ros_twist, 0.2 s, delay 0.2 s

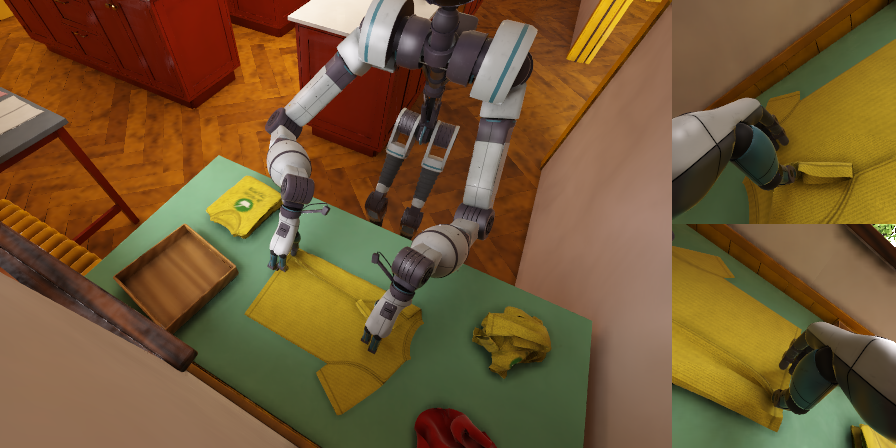R 738 -168 35, 1 1 -100, 100 0 1, 39, tips 21 28 153, 30 87 155, 5 88 154. L 810 182 37, 1 0 -100, -100 -1 -1, 39, tips 22 -28 153, 30 -88 155, 6 -88 154. Base. Camera 1123 200 974, -51 -26 -82, -49 87 2

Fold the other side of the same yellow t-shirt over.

right_twist: {linear: {x: 0.027, y: -0.002, z: 0.003}, angular: {x: 0.00, y: 0.00, z: 0.00}}
right_gripper: {position: 0.039}
right_thumb: {thumb_x: 0.000, thumb_y: 0.000, thumb_z: 0.000}
right_index: {index_x: 0.000, index_y: 0.000, index_z: 0.000}
right_middle: {middle_x: 0.000, middle_y: 0.000, middle_z: 0.000}
left_twist: {linear: {x: 0.029, y: -0.001, z: 0.001}, angular: {x: 0.00, y: 0.00, z: 0.00}}
left_gripper: {position: 0.040}
left_thumb: {thumb_x: 0.000, thumb_y: 0.000, thumb_z: 0.000}
left_index: {index_x: 0.000, index_y: 0.000, index_z: 0.000}
left_middle: {middle_x: 0.000, middle_y: 0.000, middle_z: 0.000}
cmd_vel: {linear: {x: 0.000, y: 0.000}, angular: {z: 0.00}}
